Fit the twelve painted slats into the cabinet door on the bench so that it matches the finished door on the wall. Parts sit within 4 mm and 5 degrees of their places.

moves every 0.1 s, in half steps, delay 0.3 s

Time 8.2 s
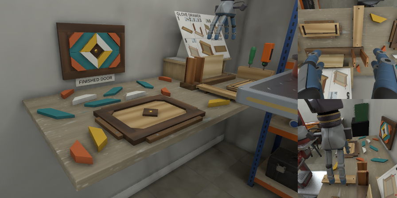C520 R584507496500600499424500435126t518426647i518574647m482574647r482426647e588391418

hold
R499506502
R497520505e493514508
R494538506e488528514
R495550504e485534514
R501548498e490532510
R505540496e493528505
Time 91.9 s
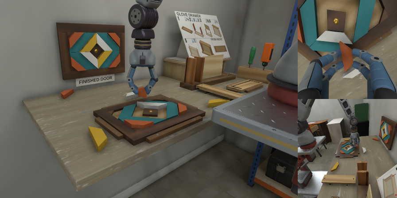C520 R492555429500600500400500495023t518480646i518518646m482519646r482483646e528408403

R448508422500508500500
R467512449
R481512473497502501500
R493510492499502502500
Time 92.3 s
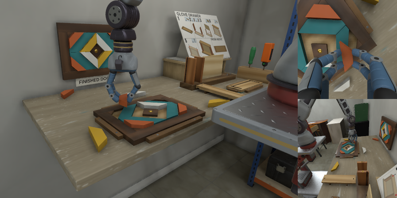C520 R479556409500600500400500502023t518480646i518518646m482519646r482483646e519409390

R498508499
R500506500
R500504500
R500502500
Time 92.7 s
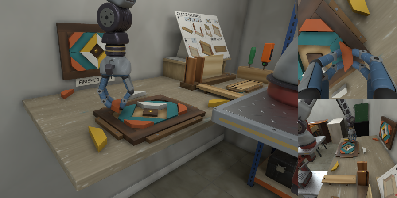C520 R475558403500600500400500504023t518480646i518518646m482519646r482483646e515411386

hold
hold
R501500503500508500500
R500502504498518499500
R500504504497522501500
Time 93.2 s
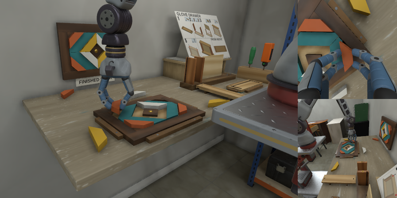C520 R475559403500600500400500504023t518480646i518518646m482519646r482483646e514411386

R500508504499518502500
R501508503500510500500
R499510502
R500508500
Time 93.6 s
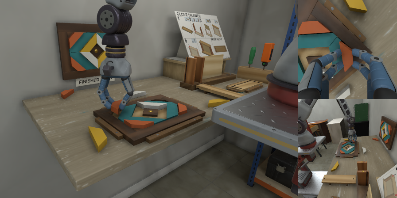C520 R475559404500600499401500513023t518480646i518518646m482519646r482483646e514412387

R500510500
R503506499
R503504499
R503504499
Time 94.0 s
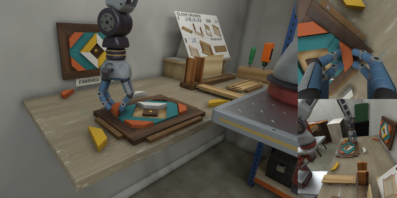C520 R475561404500600499402500518023t518480646i518518646m482519646r482483646e513413388

R500508500
hold
R498502499
hold
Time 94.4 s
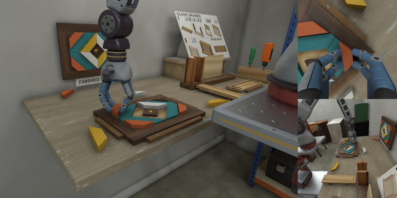C520 R476562404500600499402500518023t518480646i518518646m482519646r482483646e513414388

hold
hold
Rt500505498i500493498m500494498r500506498
R499502502t500501500i500499500m500499500r500501500
Rt500499500i500501500m500501500r500499500
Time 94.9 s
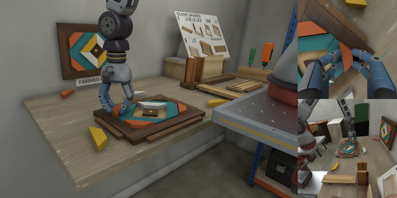C520 R475563404500600499402500518023t518479646i518518646m482519646r482483646e512414388

R500500500
Rt500499500i500501500m500501500r500499500
Ri500501500m500501500r500499500
Rt500499500i500502500m500502500r500498500
Ri500501500r500499500
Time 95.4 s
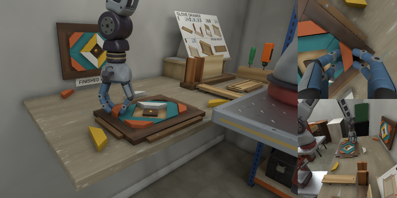C520 R475563404500600499402500518026t518477646i518520646m482521646r482481646e512415388

Ri500501500r500499500
Ri500502500r500497500
Ri500503500m500501500
Rr500497500
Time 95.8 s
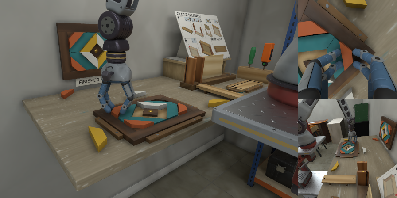C520 R475563404500600499402500518031t518476646i518523647m482523646r482478646e512414388

hold
Rt500498500i500502500m500502500r500497500
R500494500t500495500i500505500m500505500r500494500
R500488500
R500478500
R496474502m500502500
R482472511
R466476522
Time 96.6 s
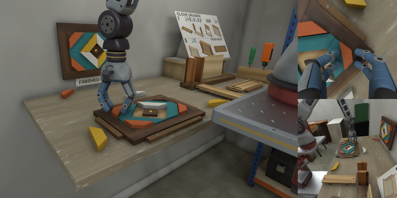C520 R475562404500600499402500518039t518472646i518527647m482527646r482473646e513414388

R441486538502498501500
R418494550503496499500
R401500560503494499500
R393500565504494500500
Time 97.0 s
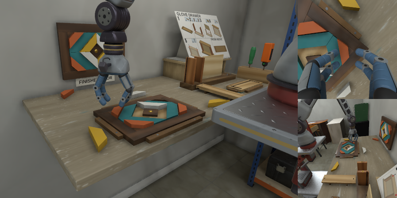C520 R472557406500600499402500518041t518471646i518529647m482529646r482471646e515411387

R392500567
R392500567504496500500
R393500570504494500500
R392502567
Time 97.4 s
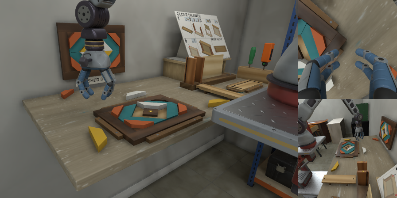C520 R454556418500600501401500514041t518471646i518529647m482529646r482471646e508420391

R396504565503496502500
R403510560503496502500
R425514547503496502500
R449518533
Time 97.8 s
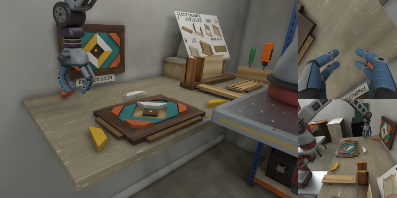C520 R432556432501600503401501511041t518471646i518529647m482529646r482471646e500437396

R472516516502498501500
R489516507
R497510501
hold
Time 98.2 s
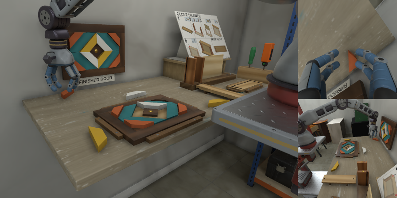C520 R417559441501600504400500509041t518471646i518529647m482529646r482471646e494457400

R500502500
hold
hold
R498504503
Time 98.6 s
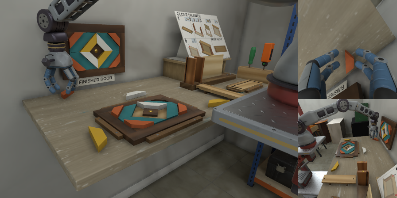C520 R416561442501600505400500508041t518471646i518529647m482529646r482471646e493461401

R495510504
R495514504
R498512503
R499514502
R499520502
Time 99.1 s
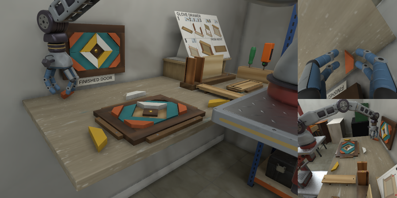C520 R415562443501600505400500509041t518471646i518529647m482529646r482471646e493462401

R498520499
R500514500
R500506500
hold
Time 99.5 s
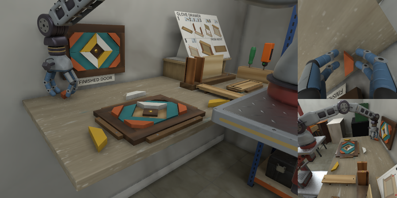C520 R415566443501600505400500508041t518471646i518529647m482529646r482471646e492466401

hold
hold
R500502500t500503500i500496500m500497500r500503500
Rt500505500i500495500m500496500r500505500
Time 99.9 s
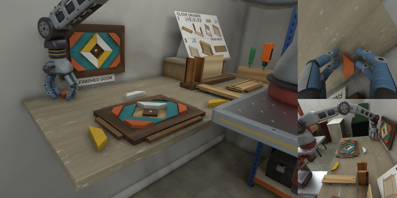C520 R415567443501600505400500508041t518471646i518529647m482529646r482471646e492467401

Ri500495500m500496500
Rt500505500i500495500m500496500r500504500
Rt500504500i500495500m500496500r500504500
Rm500496500r500504500
Rm500499500r500502500
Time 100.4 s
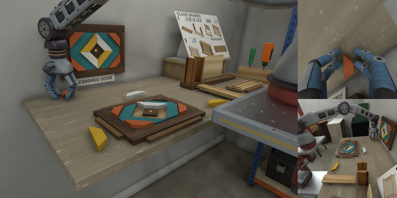C520 R415567443501600505400500509031t518477646i518524647m482525646r482475646e492467401

Rt500505499i500493498m500493499r500507499
R506500494t500501500i500499500m500498500r500502500
R512500486t500503499i500495499m500496499r500504499
R522500474t500505498i500492497m500490497r500508497
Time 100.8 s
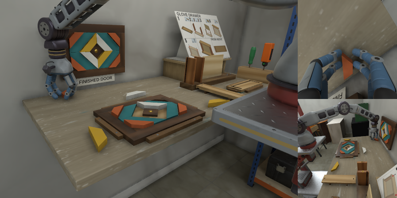C520 R415567443501600505400500508024t518480646i518520647m482522646r482479646e492467401

R530502464i500492497m500491497
R528500468t500502499i500497499m500493498r500506498
R519500479t500499501i500502501m500495499r500503500
R510500490t500498501i500505502m500497499r500501500
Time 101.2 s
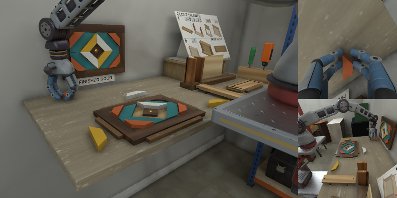C520 R418568440500600505400500508014t518483645i518513645m482521646r482481646e492462400

Ri500505502r500501500
Rt500499500i500504501m500499500r500501500
Ri500503501r500501500
Rt500499500r500500499
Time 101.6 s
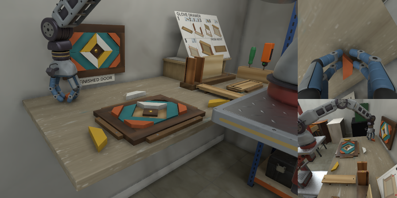C520 R421567436500600505400500508016t518482646i518514645m482521646r482480646e493454398

Rt500498501i500503501m500501500r500499500
Rt500491501i500510501m500507500r500492500
Rt500485501i500517501m500513500r500486501
Rt500484500i500518500m500514500r500485500
Rr500489500
